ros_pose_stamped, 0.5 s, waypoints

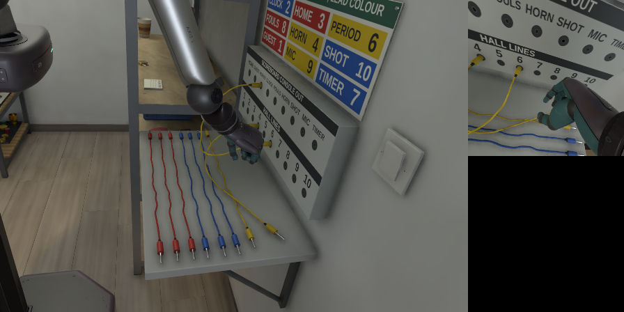R 620 -98 162, 8 32 -95, 98 -20 1, 13, tips 15 27 124, 15 67 125, 6 43 74, -9 40 66, -21 39 60. Base. Camera 350 -807 607, 28 81 -51, 96 -25 13
pose: {position: {x: 0.6198, y: -0.0981, z: 0.1617}, orientation: {x: -0.763, y: -0.624, z: -0.132, w: 0.100}}
gripper: {position: 0.0128}
thumb: {thumb_x: 0.0149, thumb_y: 0.0273, thumb_z: 0.1241}
index: {index_x: 0.0153, index_y: 0.0667, index_z: 0.1252}
middle: {middle_x: 0.0062, middle_y: 0.0434, middle_z: 0.0740}
ring: {ring_x: -0.0094, ring_y: 0.0405, ring_z: 0.0656}
little: {little_x: -0.0209, little_y: 0.0392, little_z: 0.0598}
base: {forward: 0.0000, left: 0.0000, turn_left: 0.000}

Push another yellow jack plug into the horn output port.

pose: {position: {x: 0.6155, y: -0.1702, z: 0.0962}, orientation: {x: -0.637, y: -0.763, z: 0.021, w: -0.105}}
gripper: {position: 0.0131}
thumb: {thumb_x: 0.0147, thumb_y: 0.0265, thumb_z: 0.1245}
index: {index_x: 0.0147, index_y: 0.0668, index_z: 0.1253}
middle: {middle_x: 0.0064, middle_y: 0.0435, middle_z: 0.0739}
ring: {ring_x: -0.0095, ring_y: 0.0402, ring_z: 0.0655}
little: {little_x: -0.0206, little_y: 0.0391, little_z: 0.0598}
base: {forward: 0.0001, left: 0.0000, turn_left: 0.000}
